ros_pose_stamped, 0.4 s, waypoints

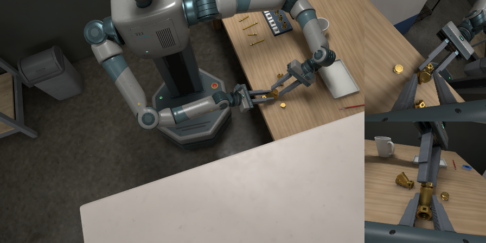R 365 455 30, -9 91 -41, 100 9 -1, 29. L 362 493 63, 6 -70 -71, -48 -64 59, 40. Camera 1033 223 1446, -40 -13 -91, 14 97 -20
right_pose: {position: {x: 0.3646, y: 0.4553, z: 0.0301}, orientation: {x: -0.568, y: -0.620, z: -0.363, w: 0.402}}
right_gripper: {position: 0.0291}
left_pose: {position: {x: 0.3616, y: 0.4927, z: 0.0635}, orientation: {x: 0.897, y: -0.220, z: 0.125, w: 0.362}}
left_gripper: {position: 0.0400}

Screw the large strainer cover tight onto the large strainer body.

right_pose: {position: {x: 0.3647, y: 0.4547, z: 0.0302}, orientation: {x: -0.567, y: -0.617, z: -0.368, w: 0.403}}
right_gripper: {position: 0.0000}
left_pose: {position: {x: 0.3619, y: 0.4932, z: 0.0632}, orientation: {x: 0.884, y: 0.265, z: -0.076, w: 0.378}}
